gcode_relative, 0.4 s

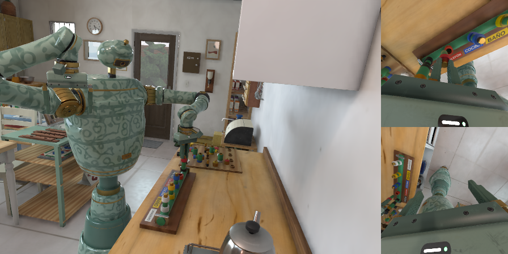R 252 -332 442, 0 0 -100, -50 -87 0, 110. L 375 169 174, 1 1 -100, -31 -95 -1, 15. Base. Camera 999 -735 619, -53 80 -26, 82 57 8

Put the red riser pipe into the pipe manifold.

T2 G91 G1 X-3.5 Y-12.8 Z-14.0 A-0.1 B0.3 C-0.4 S0.0
